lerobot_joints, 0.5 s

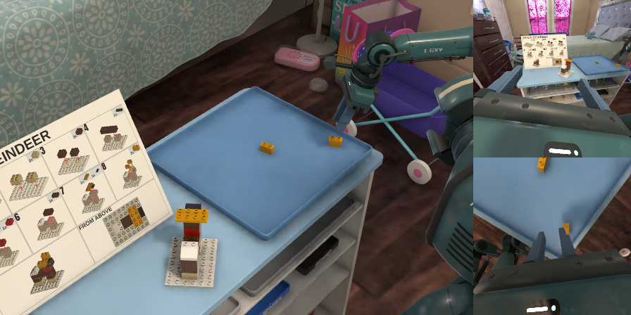R joints 86 128 -94 128 -91 65 -2, 240 -499 102, 31 2 -95, 4 -100 -1, 27. L joints -34 50 48 130 129 -50 113, 361 292 266, 63 -78 -7, -77 -59 -24, 110. Torso joints 251. Base. Camera 481 741 1039, 0 -76 -65, -100 -1 2
{"right_j1.pos": 86.4, "right_j2.pos": 127.6, "right_j3.pos": -94.0, "right_j4.pos": 128.1, "right_j5.pos": -91.2, "right_j6.pos": 65.2, "right_j7.pos": -2.1, "right_grip.pos": 25, "left_j1.pos": -34.3, "left_j2.pos": 49.9, "left_j3.pos": 48.0, "left_j4.pos": 130.4, "left_j5.pos": 129.3, "left_j6.pos": -50.5, "left_j7.pos": 112.6, "left_grip.pos": 100, "t1.pos": 250.5, "forward.pos": 0.0, "left.pos": 0.0, "turn_left.pos": 0.0}

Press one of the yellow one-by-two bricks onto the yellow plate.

{"right_j1.pos": 86.4, "right_j2.pos": 129.4, "right_j3.pos": -100.1, "right_j4.pos": 125.5, "right_j5.pos": -96.8, "right_j6.pos": 60.8, "right_j7.pos": 4.5, "right_grip.pos": 25, "left_j1.pos": -34.3, "left_j2.pos": 49.8, "left_j3.pos": 47.9, "left_j4.pos": 130.4, "left_j5.pos": 129.3, "left_j6.pos": -50.5, "left_j7.pos": 112.3, "left_grip.pos": 100, "t1.pos": 251.9, "forward.pos": 0.1, "left.pos": 0.0, "turn_left.pos": 0.0}
